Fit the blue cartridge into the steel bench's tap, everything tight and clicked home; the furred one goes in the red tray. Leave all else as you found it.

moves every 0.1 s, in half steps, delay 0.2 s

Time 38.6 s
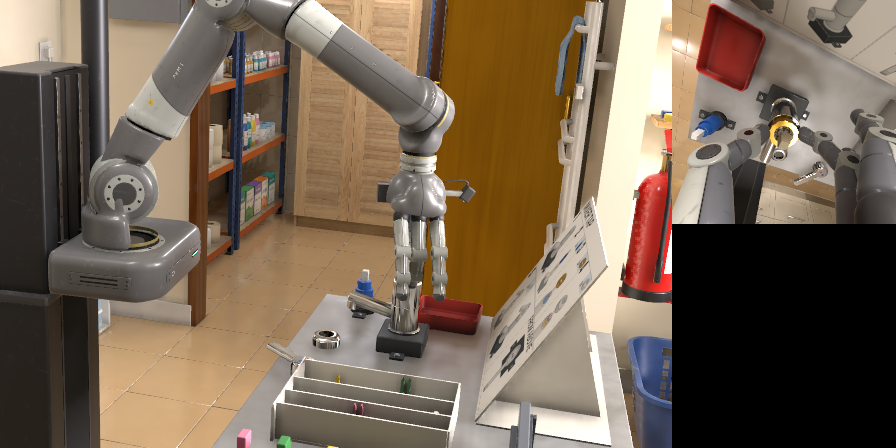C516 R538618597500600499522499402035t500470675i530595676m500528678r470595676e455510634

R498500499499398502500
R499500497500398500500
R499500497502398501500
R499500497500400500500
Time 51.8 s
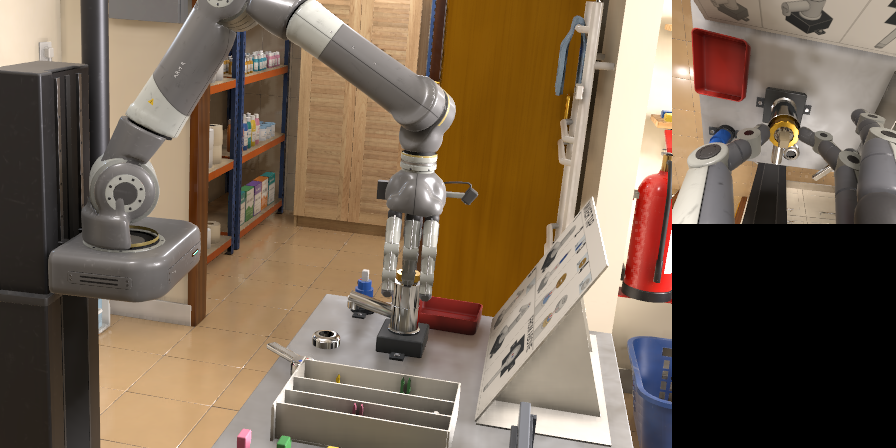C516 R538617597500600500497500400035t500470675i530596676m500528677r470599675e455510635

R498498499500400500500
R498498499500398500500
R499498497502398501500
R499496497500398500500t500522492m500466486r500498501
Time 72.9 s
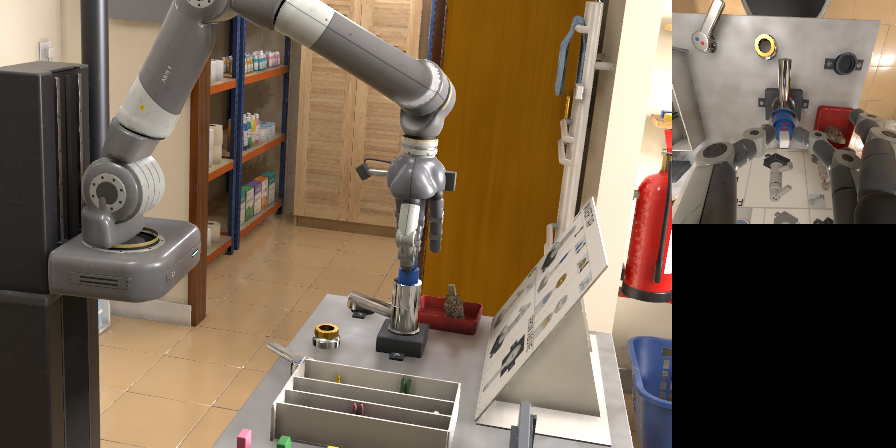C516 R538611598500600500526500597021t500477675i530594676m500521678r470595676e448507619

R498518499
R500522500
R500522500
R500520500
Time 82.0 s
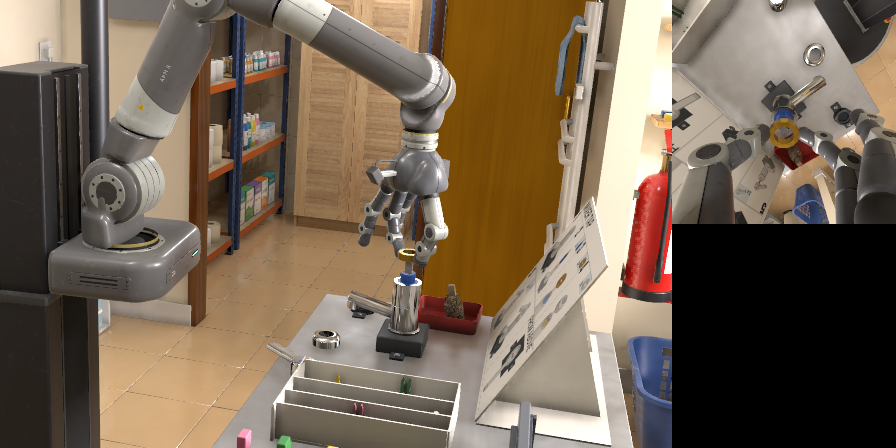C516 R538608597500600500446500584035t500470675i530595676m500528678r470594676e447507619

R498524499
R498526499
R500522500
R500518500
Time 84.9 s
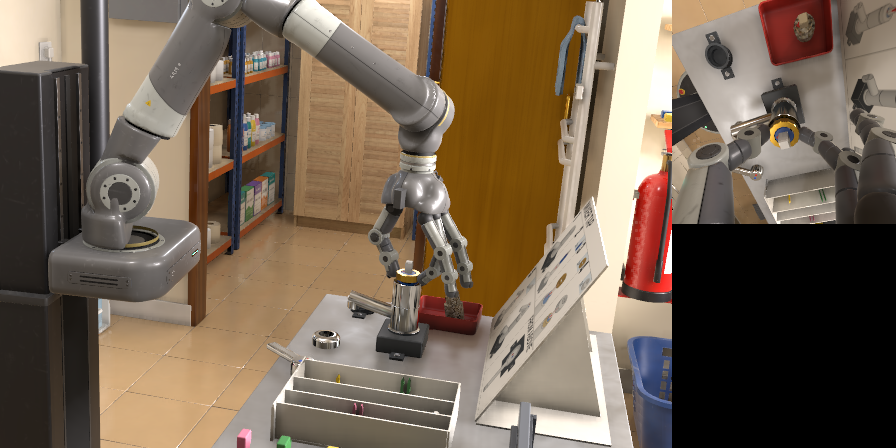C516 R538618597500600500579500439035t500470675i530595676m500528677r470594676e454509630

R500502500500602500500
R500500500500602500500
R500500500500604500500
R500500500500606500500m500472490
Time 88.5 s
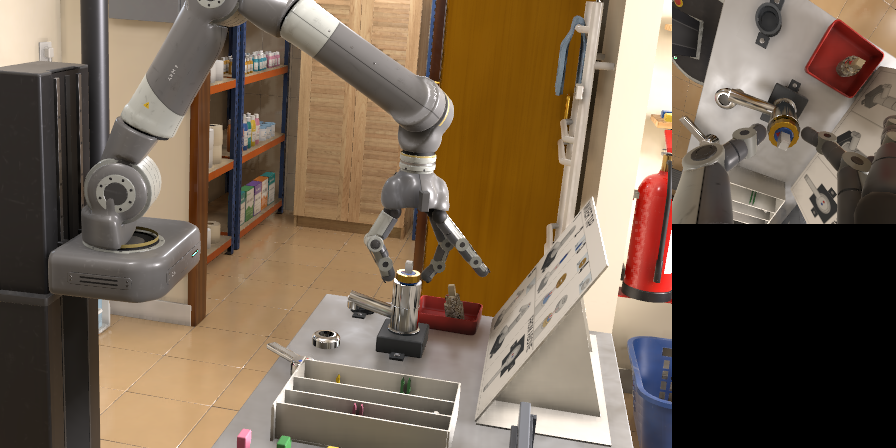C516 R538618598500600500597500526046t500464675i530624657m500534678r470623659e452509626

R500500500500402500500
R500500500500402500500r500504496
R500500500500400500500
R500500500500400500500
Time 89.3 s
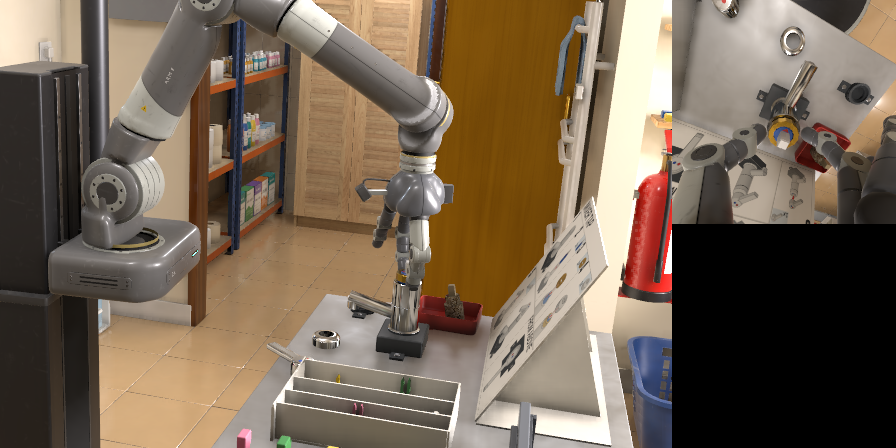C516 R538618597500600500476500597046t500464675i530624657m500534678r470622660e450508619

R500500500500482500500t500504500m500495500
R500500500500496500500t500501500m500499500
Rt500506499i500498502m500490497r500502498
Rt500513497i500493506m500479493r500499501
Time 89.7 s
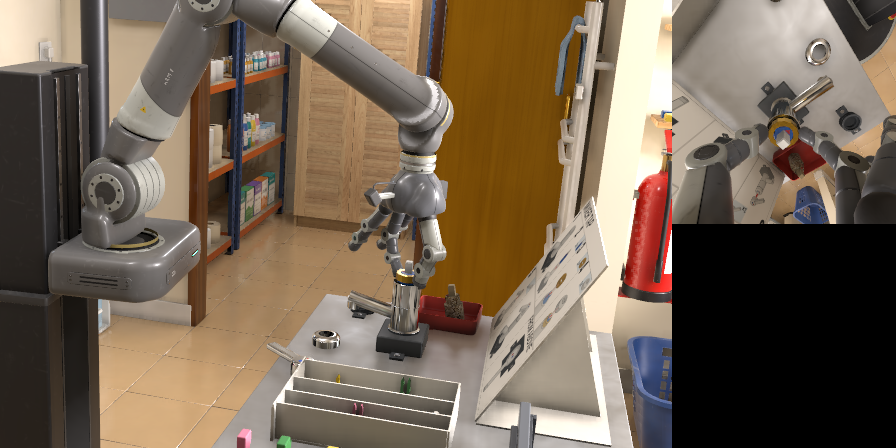C516 R538617597500600500446500584039t500467676i530624657m500530678r470621660e450508617

Rt500518494m500471489r500495504
R500500500500520500500t500518494i500492506r500493505
R500498500500560500500i500492506m500473490r500492506
R500498500500592500500t500516495i500492506m500475491r500492505
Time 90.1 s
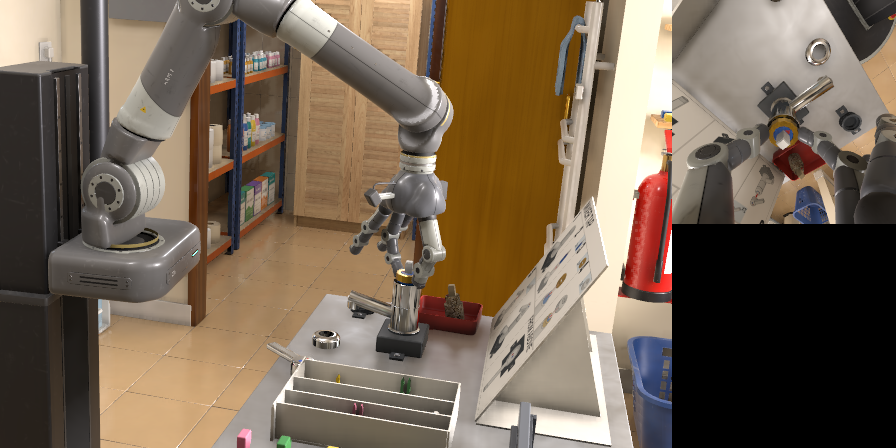C516 R538618597500600500448500586034t500469675i530618662m500527677r470617664e450508617

R500498500500602500500t500515496i500492505m500476492r500492505
R500498500500602500500i500492505m500477492r500493504
R500500500500602500500t500514496i500492505r500493504e505500521
R500500500500602500500i500492505m500478493r500493504
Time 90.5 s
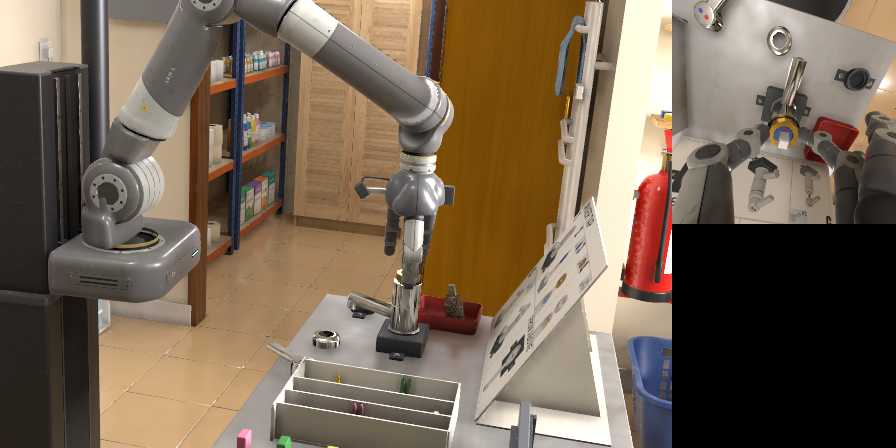C516 R538618597500600500514500599034t500469675i530608669m500527678r470607670e451508619

R498498499500602500500t500513496i500493504m500479493r500494503
R498498499500602500500i500496502m500480494r500496502
R498500499500602500500t500512497m500480494r500497501
R500500500500602500500i500499500m500481494r500497501
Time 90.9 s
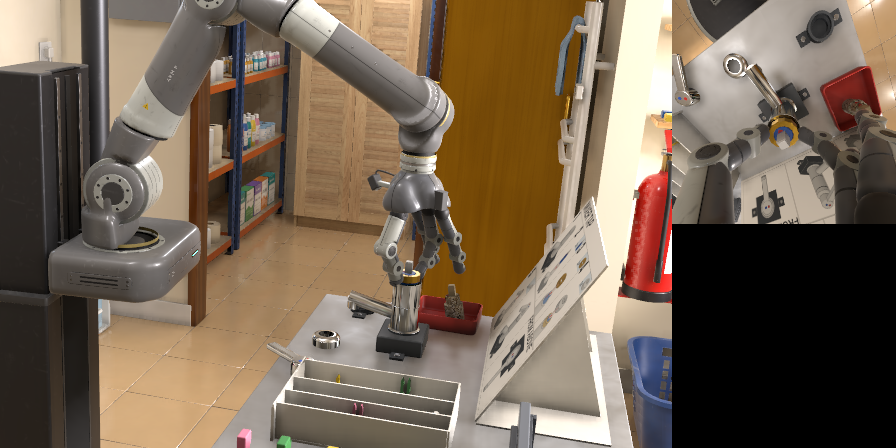C516 R538618597500600500580500560035t500469675i530600675m500528678r470599675e452508623

R500500500500602500500t500511497i500498500r500497501
R498500499500602500500i500498501m500482494r500498501
R498500499500600500500t500510497i500497501m500483495
R498500499500600500500
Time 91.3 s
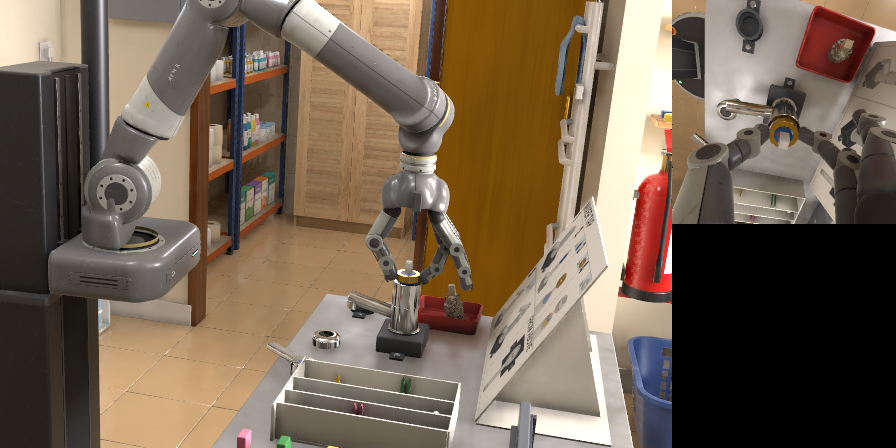C516 R538618597500600500599500485035t500469675i530597675m500528678r470596676e453509627

R500498500500602500500
R499500502500602500500e508504524
R499500502500602500500
R499500502500602500500
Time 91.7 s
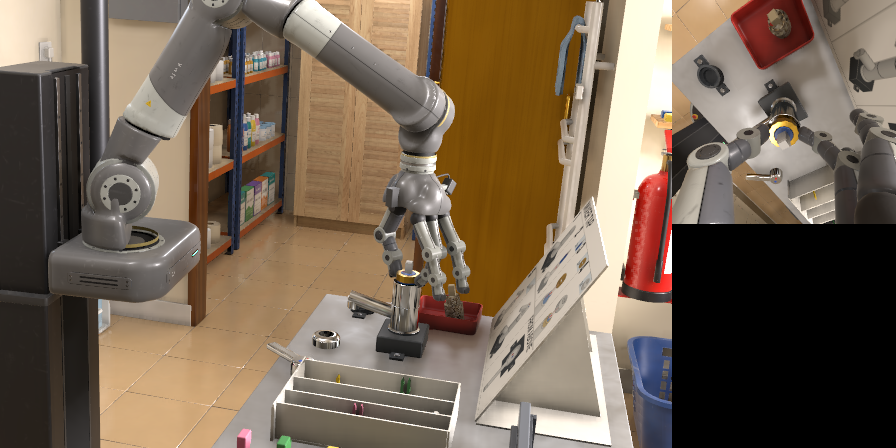C516 R538618597500600500560500420035t500469675i530595676m500528678r470595676e454509630

R500500500502602501500
R500498500500604500500
R500500500500606500500
R499500502500608500500e511510534
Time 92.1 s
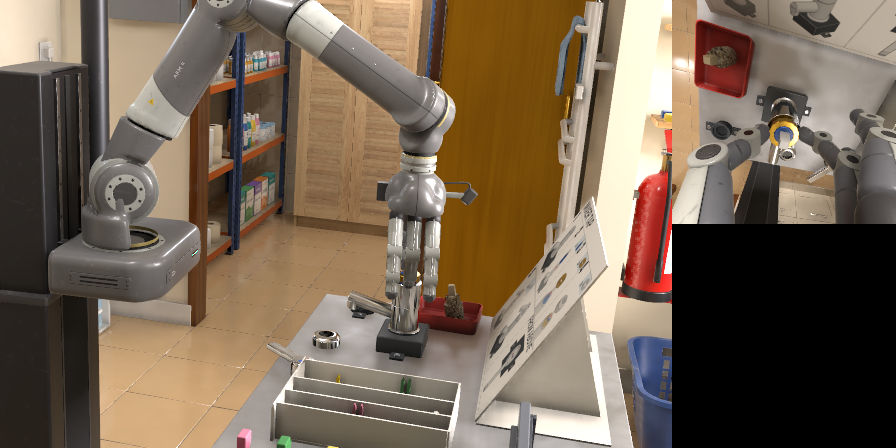C516 R538618597500600500495500400035t500469675i530594676m500528678r470595676e456510635

R499498502500608500500
R499500502500606500500
R500500500500606500500
R500500500500606500500
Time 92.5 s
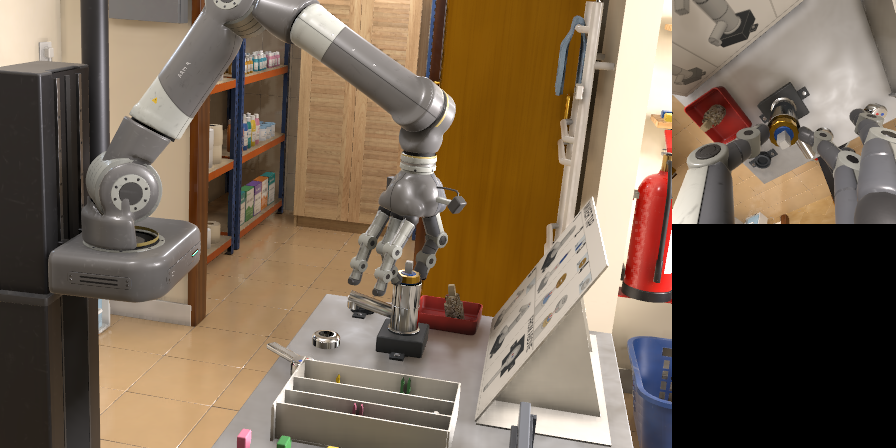C516 R538618597500600500417500445035t500469675i530595676m500528678r470595676e458513642

R500498500498606499500t500505499m500492498
R500498500500606500500t500499500m500499500
R500498500500578500500t500499500m500501500
Rt500497500m500503500
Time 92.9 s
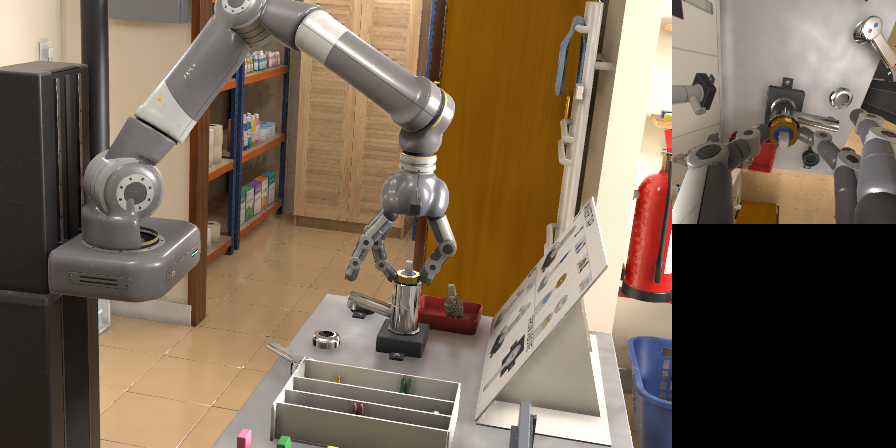C516 R538618597500600500403500523036t500469676i530595676m500528678r470595676e462517651

R500500500500476500500t500496500m500503500
R500502500500428500500m500503500
R499500497500402500500t500499500i500510495m500503500r500510495
R498500499500394500500t500499500i500519489r500517491
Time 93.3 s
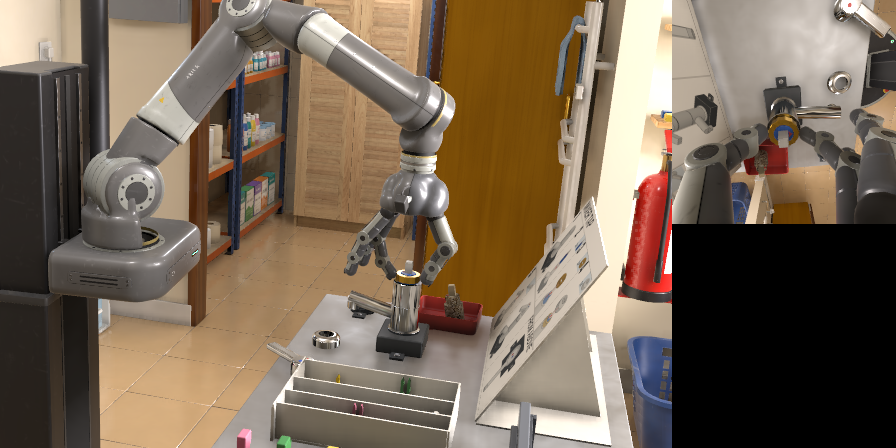C516 R538618598500600500405500531043t500465676i530595676m500531678r470595676e463518654

R500500500500394500500i500520488r500522486
R500500500500394500500i500518488
R500498500500394500500i500513491r500513490
R500498500501396498500i500508494
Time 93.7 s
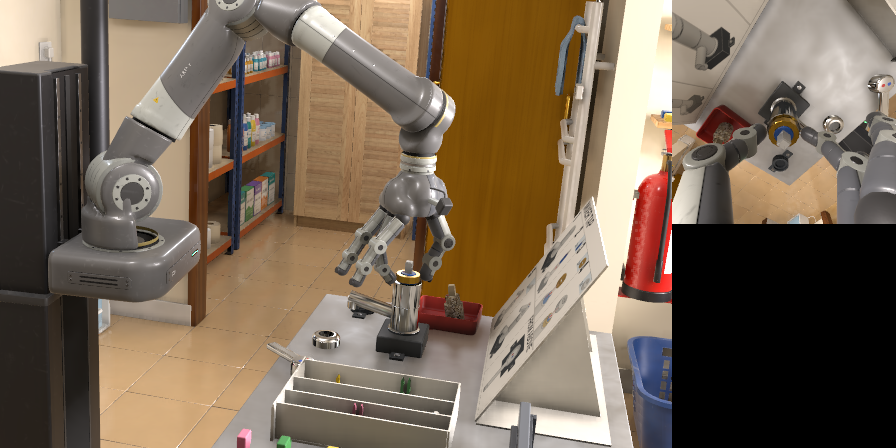C516 R538618597500600500407500462046t500464676i530611667m500534678r470611668e459514645

R500500500501396498500i500504496r500505496
R498500499500396500500r500502498
R500500500500396500500
R500500500500396500500
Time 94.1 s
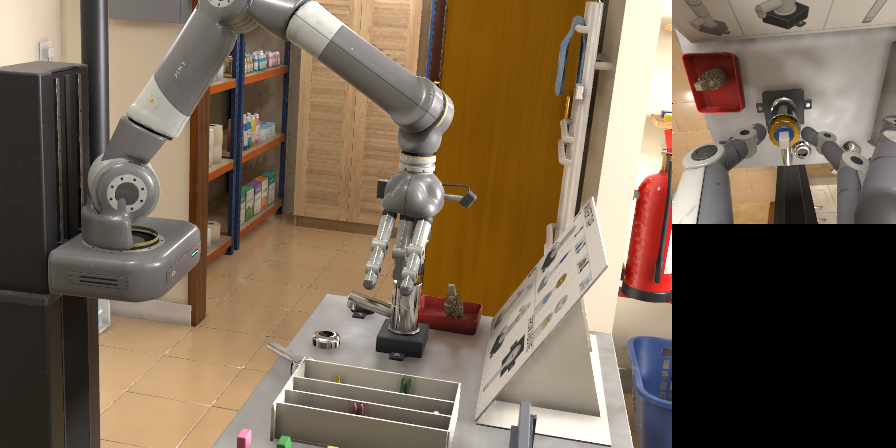C516 R538618597500600500464500407046t500464676i530623658m500534678r470624658e456511637

R500500500500396500500
R500498500500396500500
R500500500500398500500
R500500500499400502500
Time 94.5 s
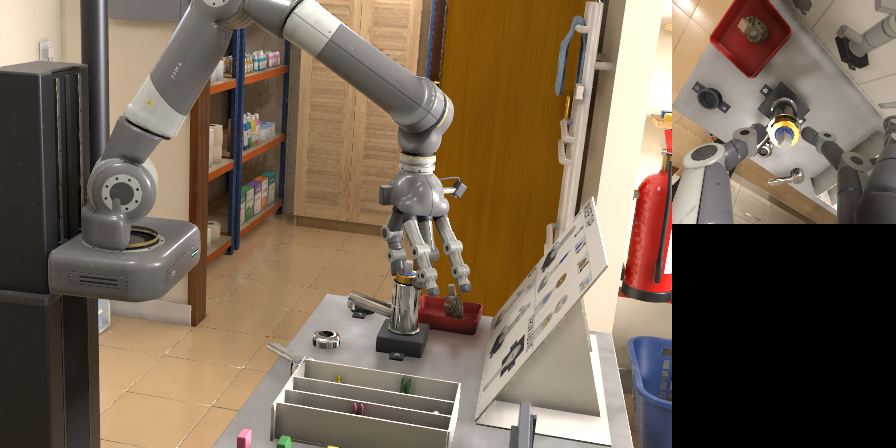C516 R538618597500600500552500415046t500464676i530624657m500534678r470624657e454509632

R500500500499400502500
R500498500500400500500
R498500499500400500500e495500490
R498500499500400500500
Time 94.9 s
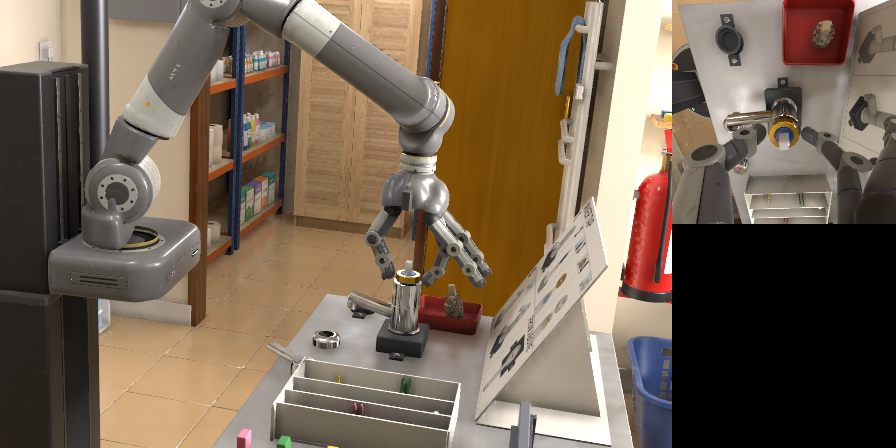C516 R538618598500600500597500477046t500464676i530624657m500534678r470625657e453509628

R502500501502400501500
R501500498500402500500
R501500498500402500500
R499500502500400500500
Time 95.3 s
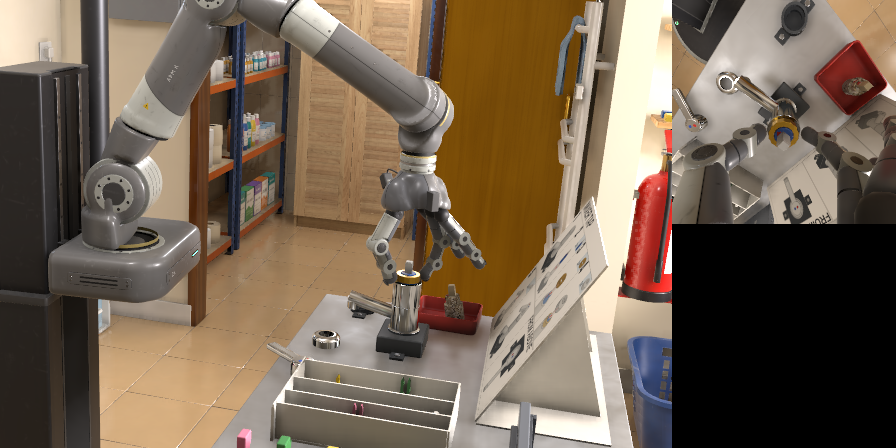C516 R538618597500600500586500551046t500464676i530624657m500534678r470625657e452508624

R500500500500400500500
R500500500500402500500
R500500500500402500500
R500500500500400500500
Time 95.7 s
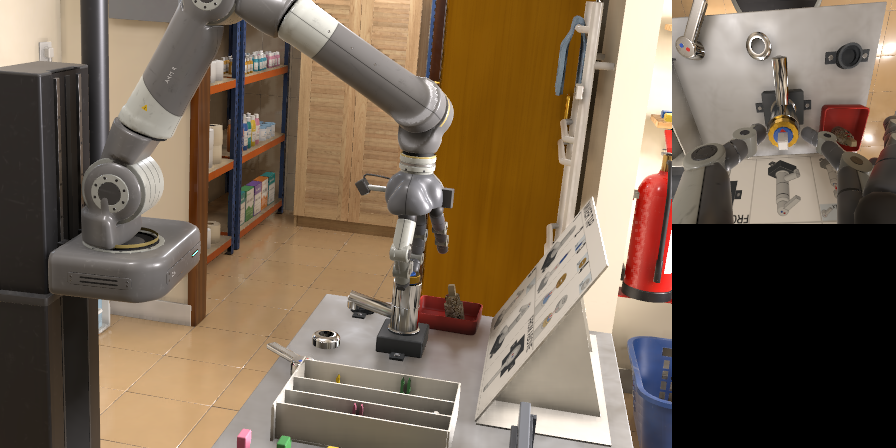C516 R538618597500600500525500597046t500464676i530624657m500534678r470625657e451508621

R501500498500402500500t500502500m500497500
R501500498500432500500t500505500m500494500
R500500500500468500500
R499500502500488500500t500505500
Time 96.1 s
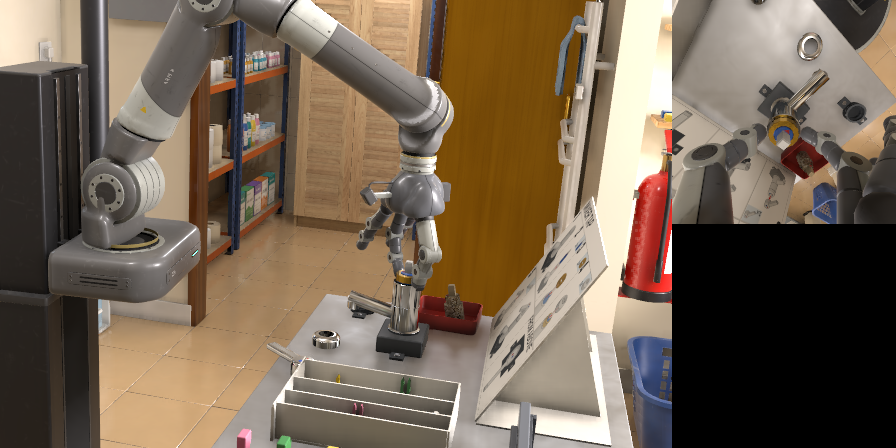C516 R538618597500600500454500589044t500465676i530624657m500532678r470625657e450508617

Rt500504499i500499502m500492498r500498501
Rt500511497i500496504m500482494r500493506
Rt500515495i500493506m500475491r500493506
R500500500500504500500t500512496i500493506m500480493r500492506
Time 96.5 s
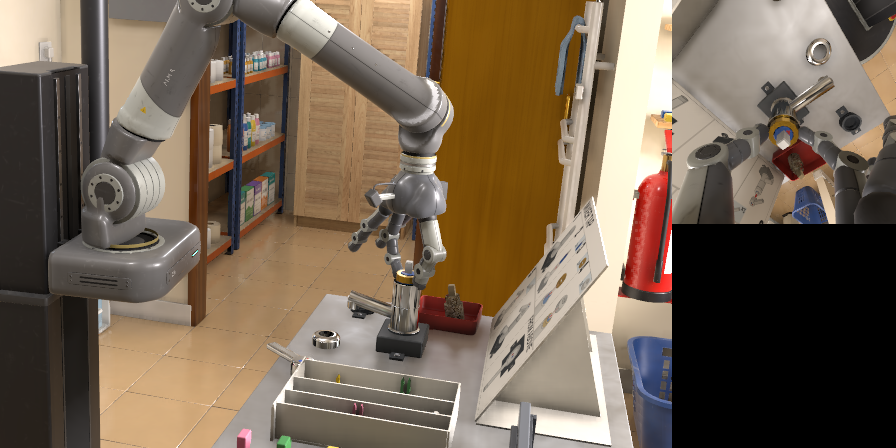C516 R538618597500600500446500584037t500468676i530624657m500528678r470623658e450508617

R501500498500536500500t500513496i500492506r500492506
R501500498500576500500t500512497i500492506m500482494r500492506
R500500500498598499500i500492506r500492505
R500500500498602499500i500492505r500492505
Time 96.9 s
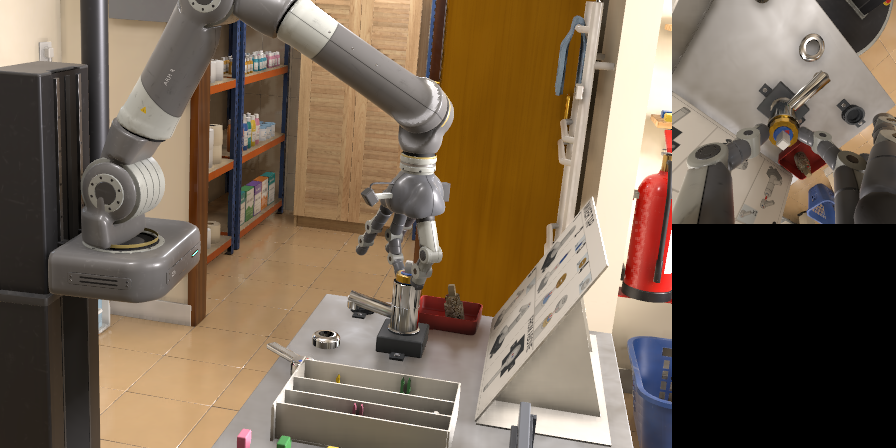C516 R538618597500600500464500593035t500469675i530615665m500527678r470613666e450508617

R498500499500602500500i500492505m500483495r500492505e505500521
R498500499500602500500t500511497i500493504r500492505
R498500499500604500500i500493504m500484495r500492504
R498500499500602500500t500510497i500494503m500485495
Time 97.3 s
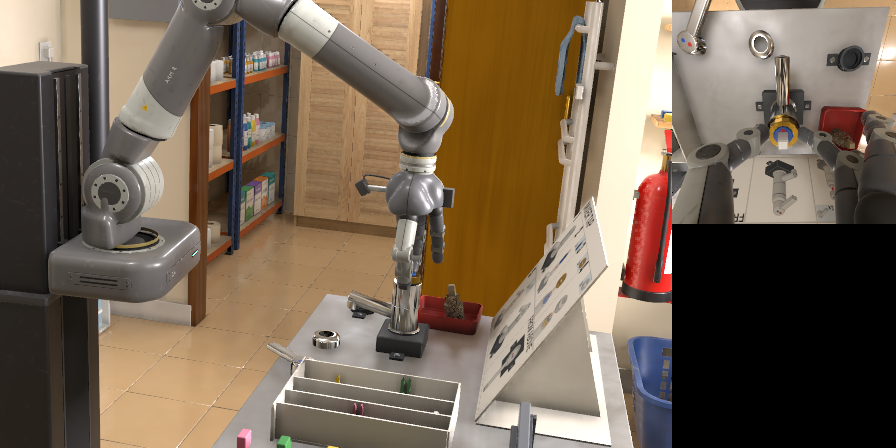C516 R538618597500600500540500592035t500469676i530606671m500527678r470604672e451508621

R498500499499602502500t500509498i500495502m500485496r500496502
R498500499499602502500i500496502m500485496r500497501
R500500500500602500500i500496502
R498500499500602500500
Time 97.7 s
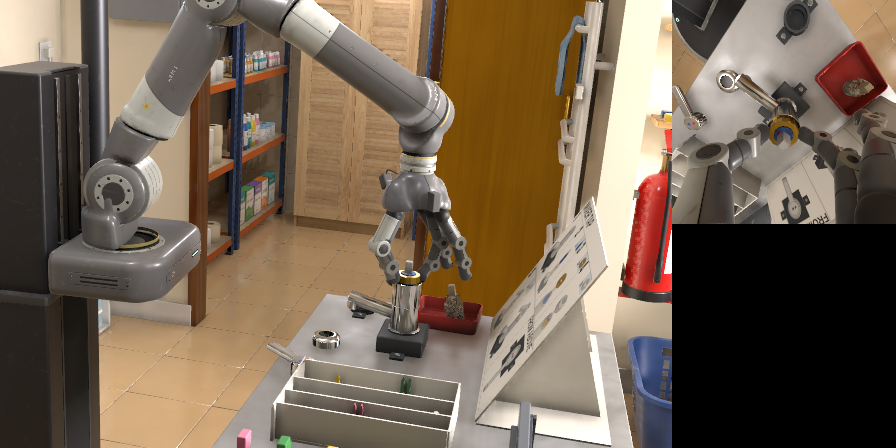C516 R538618597500600500593500536035t500469676i530598675m500528678r470597675e452509624

R497500501500602500500m500487496
R499500502500602500500t500507498
R500500500500602500500m500488497
R500500500500602500500
